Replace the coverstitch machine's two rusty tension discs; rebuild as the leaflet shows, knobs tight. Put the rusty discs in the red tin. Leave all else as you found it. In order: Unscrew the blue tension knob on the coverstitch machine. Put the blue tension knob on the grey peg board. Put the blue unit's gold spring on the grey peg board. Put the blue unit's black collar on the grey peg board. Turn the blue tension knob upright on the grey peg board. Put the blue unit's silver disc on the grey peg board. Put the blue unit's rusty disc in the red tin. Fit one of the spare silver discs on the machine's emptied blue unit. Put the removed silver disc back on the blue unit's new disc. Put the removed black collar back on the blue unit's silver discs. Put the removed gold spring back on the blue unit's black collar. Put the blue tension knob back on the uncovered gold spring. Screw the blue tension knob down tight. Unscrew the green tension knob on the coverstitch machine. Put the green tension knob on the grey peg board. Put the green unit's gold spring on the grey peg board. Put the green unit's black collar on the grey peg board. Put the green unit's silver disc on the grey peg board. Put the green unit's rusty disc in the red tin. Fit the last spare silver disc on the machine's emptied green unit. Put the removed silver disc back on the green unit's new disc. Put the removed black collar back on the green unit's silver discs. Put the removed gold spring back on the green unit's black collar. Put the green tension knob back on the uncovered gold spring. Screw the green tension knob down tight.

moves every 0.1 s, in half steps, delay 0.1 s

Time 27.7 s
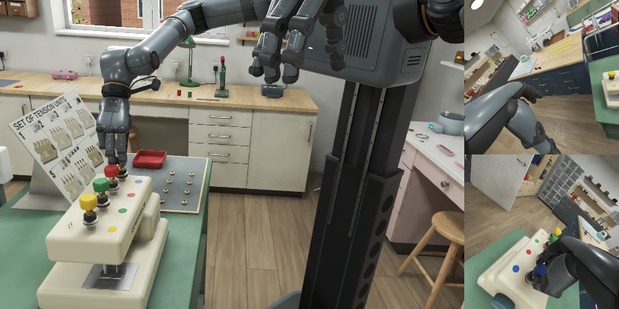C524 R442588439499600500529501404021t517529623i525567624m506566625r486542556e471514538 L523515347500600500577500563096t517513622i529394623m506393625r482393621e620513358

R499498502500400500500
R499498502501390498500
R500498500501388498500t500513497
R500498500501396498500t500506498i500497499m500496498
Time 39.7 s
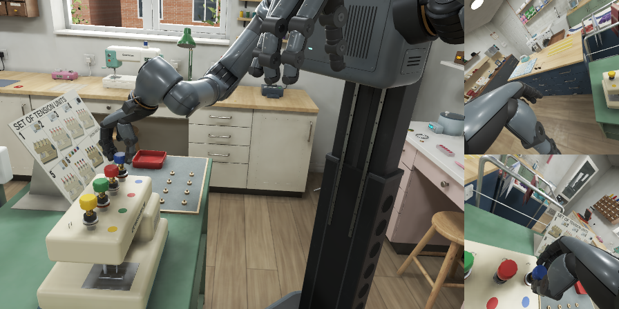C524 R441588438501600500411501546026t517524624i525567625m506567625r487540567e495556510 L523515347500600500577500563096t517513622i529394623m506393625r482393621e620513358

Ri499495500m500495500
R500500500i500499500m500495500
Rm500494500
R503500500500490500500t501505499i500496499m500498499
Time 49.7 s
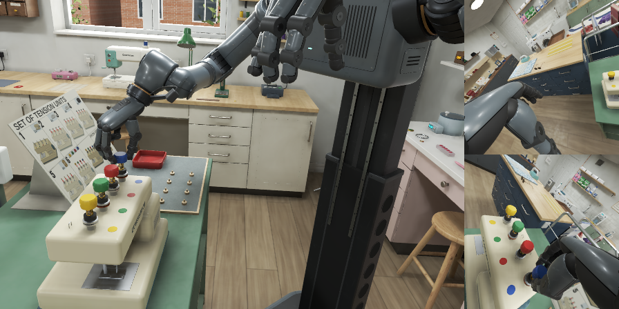C524 R442588438500600501432501427021t517526623i525565625m506563624r487541561e490545540 L523515347500600500577500563096t517513622i529394623m506393625r482393621e620513358

R500496503498394499500m500493497r500501497
R500496503500398500500
R499498504500400500500
R499498504501400498500r500501499
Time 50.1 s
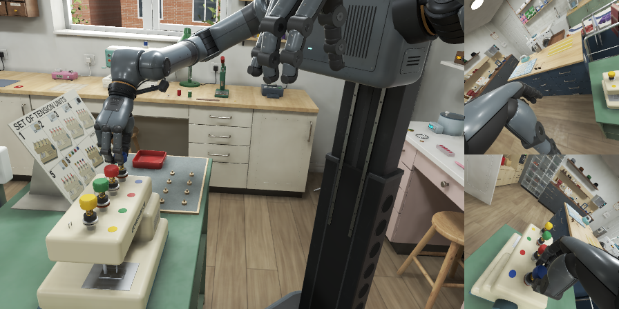C524 R442588438499600500512501401021t517526623i525565625m506563624r487541558e480531541 L523515347500600500577500563096t517513622i529394623m506393625r482393621e620513358

R499496504501396498500
R499496504500390497500 L499500502
R499498504501386498500
R499498504501386498500t501511498i499492498m500494498r500501499
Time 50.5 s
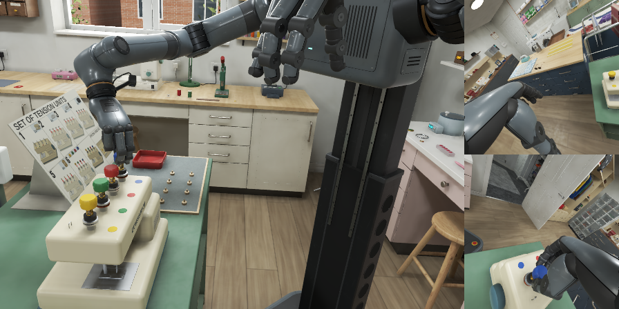C524 R442587438500600499574500433021t516526623i525565625m506563624r487542557e473528523 L523515347500600500577500563096t517513622i529394623m506393625r482393621e620513358

R501498506503398500500t501504499i500497499m500498499r500500499
R499498504502414501500t500499500i500501500m500501500r500499500
R499496504502446501500m500501500r500499501 L500498503
Rt500499500i500502500m500502500
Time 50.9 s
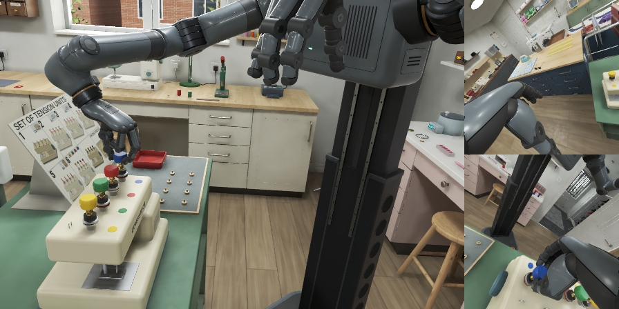C524 R442587439500600499599500487025t516524623i525566625m506565625r487542557e471525505 L523515347500600500577500563096t517513622i529394623m506393625r482393621e620513358

R502498504503524500500t500498500i500502500m500502500
R502500501500562500500t500496500i500505500m500505500 L502498504
R502500501500590500500t501495500i501505500m500507500r500499504
R500498500498606499500t501498500r500499505
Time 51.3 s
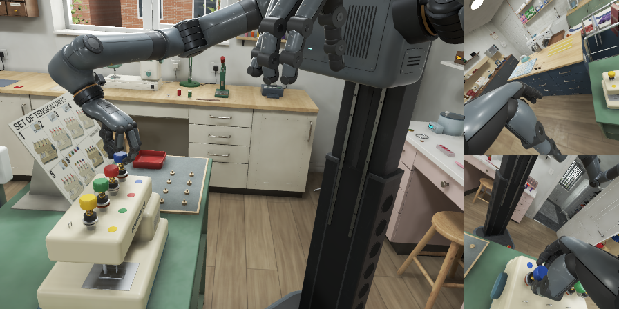C524 R442587439500600501582501443035t517520623i526571625m506571625r487541559e472528516 L523515347500600500578500563096t517513622i529394623m506393625r482393621e620513358

R500498500498612499500m500503500r500499505e521512613
R501498498498612499500t500501500r500499505
R502498497497610500500r500500504
R502498497497606500500r500500503e540526572
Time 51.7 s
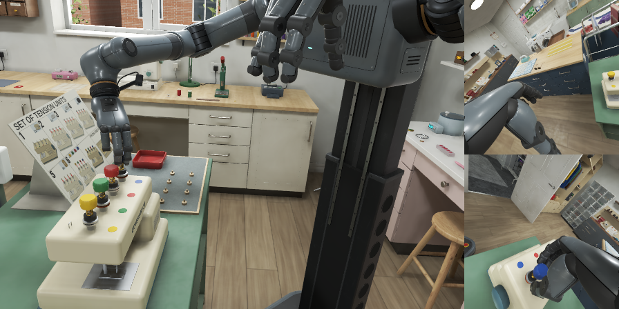C524 R442588439500600502525502403035t517521623i526572625m506573625r487540565e477529537 L523515348500600500578500563096t517513622i529394623m506393625r482393621e620513358

R502496497496604499500r500500502e546544549
R503496495496604499500
R502496494497606500500
R501500496497610500500
